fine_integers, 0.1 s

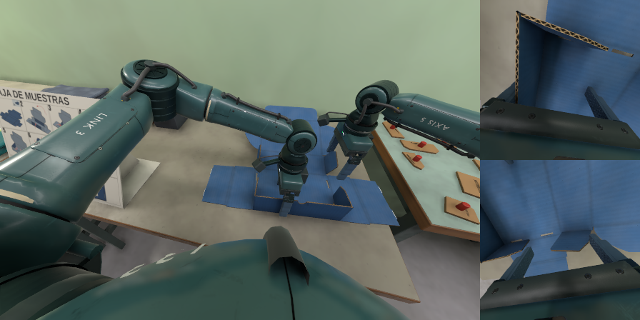R 509 -207 77, 0 0 -100, 100 8 0, 109. L 384 -53 20, -10 -1 -99, 99 9 -10, 104. Base. Head 12 46. Camera 104 18 443, 68 14 -72, 21 -98 0
50940,-20732,7686,21281,23090,-17,10890,38399,-5313,2015,-20746,-22635,1210,10364,0,0,0,2100,8039

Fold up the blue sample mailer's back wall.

49393,-20868,8085,21496,23361,-586,10759,38603,-5221,138,-20525,-22237,1849,10556,-12,1,1,2098,8039
